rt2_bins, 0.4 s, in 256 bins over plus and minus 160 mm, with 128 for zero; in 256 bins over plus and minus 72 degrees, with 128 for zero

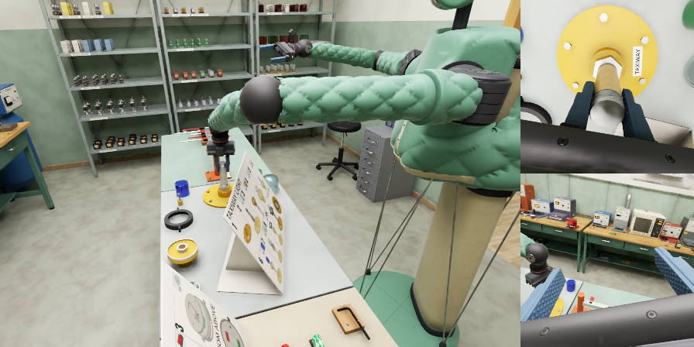R 721 -414 1331, 81 58 -7, 56 -74 37, 110. L 850 8 915, 0 0 -100, -99 -17 0, 32. Base. Camera 479 1086 1474, 17 -87 -46, -98 -18 -2

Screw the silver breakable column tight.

0 128 128 128 128 128 128 0 128 128 128 128 128 76 199 128 128 128
